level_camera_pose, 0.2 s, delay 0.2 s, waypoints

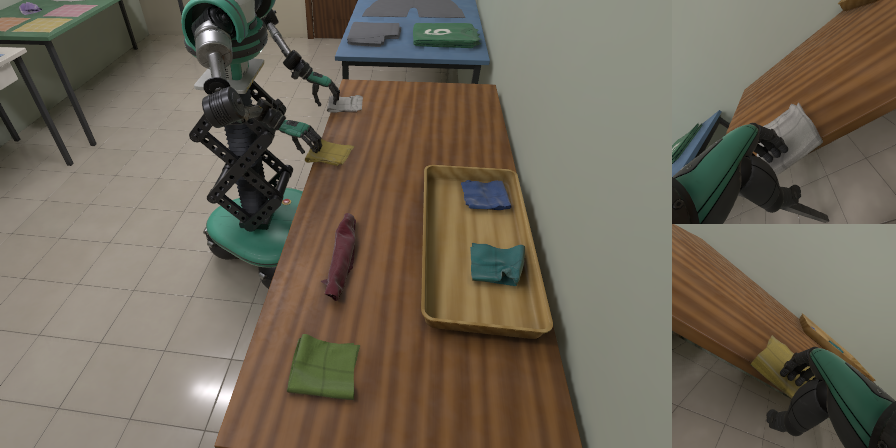R -126 895 1443, 34 94 -9, 91 -35 -24, 53, tips 15 14 125, 21 81 125, 4 83 125, -13 80 122, -28 82 110. L -69 887 1796, 16 99 -4, -99 16 6, 50, tips 15 -15 124, 21 -80 126, 4 -81 125, -12 -79 122, -28 -81 109. Base. Camera 1680, -2 66 75, 100 3 0
R468724611534594491591465476053t500500500i500500500m500500500r500500500l500500500 L483722699516599496401516506050t500500500i500500500m500500500r500500500l500500500 B500500500

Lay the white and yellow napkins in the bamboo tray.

R470724610541590487586457474043t500503499i500496500m500496500r500498500l500497500 L484723699538592497408538506041t500496500i500504500m500504500r500503500l500504500 B500501500
